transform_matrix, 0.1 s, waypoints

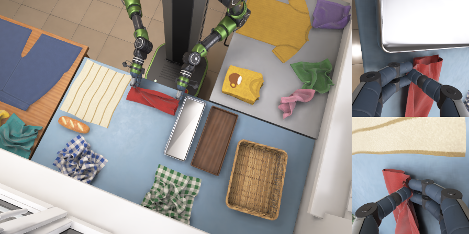R 417 -107 37, 53 0 -85, -85 0 -53, 0, tips 0 -7 142, 12 6 144, -12 6 144. L 398 154 38, 53 0 -85, 85 -1 53, 0, tips 0 4 143, 12 -6 145, -12 -5 145. Base. Camera 784 273 1268, -22 -7 -97, -36 93 1
right matrix: -0.005 -0.850 0.527 0.417 -1.000 0.005 -0.001 -0.107 -0.001 -0.527 -0.850 0.037; gripper: 0.000; thumb: 0.000 -0.007 0.142; index: 0.012 0.006 0.144; middle: -0.012 0.006 0.144
left matrix: 0.008 0.848 0.530 0.398 1.000 -0.008 -0.004 0.154 0.001 0.530 -0.848 0.038; gripper: 0.000; thumb: 0.000 0.004 0.143; index: 0.012 -0.006 0.145; middle: -0.012 -0.005 0.145
base: 0.000 0.000 0.000

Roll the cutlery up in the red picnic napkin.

right matrix: -0.005 -0.851 0.524 0.416 -1.000 0.003 -0.005 -0.107 0.002 -0.524 -0.851 0.036; thumb: 0.000 0.002 0.139; index: 0.012 0.000 0.142; middle: -0.012 0.000 0.142
left matrix: 0.004 0.853 0.522 0.398 1.000 -0.003 -0.002 0.155 0.000 0.522 -0.853 0.038; thumb: 0.000 -0.006 0.138; index: 0.012 0.003 0.141; middle: -0.012 0.004 0.141
